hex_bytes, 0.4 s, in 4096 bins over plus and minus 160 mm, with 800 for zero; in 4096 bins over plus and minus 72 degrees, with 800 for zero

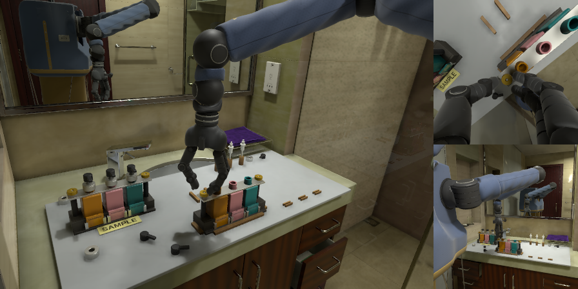R -13 392 688, 0 100 0, 98 0 -21, 25, tips 0 -25 176, 15 23 178, -15 23 178. Base. Camera 1348, 2 37 93, 100 -6 0

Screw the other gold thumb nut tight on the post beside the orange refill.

7E98117F97FB7FF3CED64800800800800800800800800800800800800
